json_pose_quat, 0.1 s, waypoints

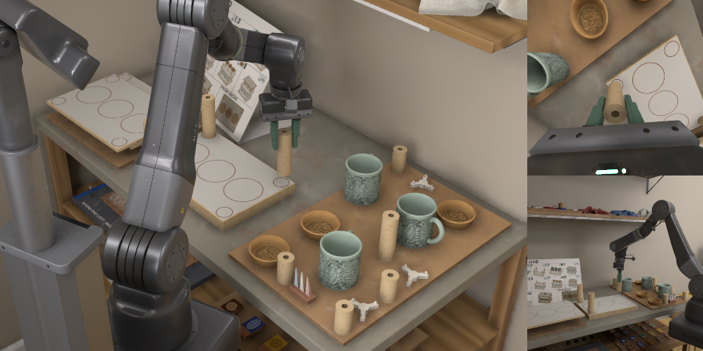R 590 -1 145, 0 0 -100, -64 77 0, 33. Base. Camera -771 -671 1142, 72 38 -58, 47 -88 1
{"arm": {"position": [0.590, -0.001, 0.145], "rotation": [0.001, 0.341, -0.940, 0.002], "gripper": 0.033}, "base": [0.000, 0.000, 0.000]}

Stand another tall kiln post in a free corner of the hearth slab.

{"arm": {"position": [0.591, 0.007, 0.135], "rotation": [0.000, 0.339, -0.941, 0.000], "gripper": 0.000}, "base": [0.000, -0.001, 0.000]}
